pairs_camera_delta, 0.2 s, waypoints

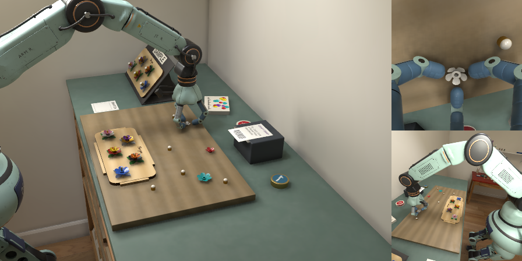R -30 -20 1538, -1 87 49, 50 -42 76, 33, tips 0 -25 132, 21 12 132, -21 12 132. Base. Camera 761, 1 -87 -49

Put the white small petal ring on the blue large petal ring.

position x=+0 y=+0 z=+0 grip=-10 thumb thumb_x=+0 thumb_y=+6 thumb_z=+0 index index_x=-4 index_y=-2 index_z=+0 middle middle_x=+4 middle_y=-3 middle_z=+0 | base forward=+0 left=+0 turn_left=+0.0
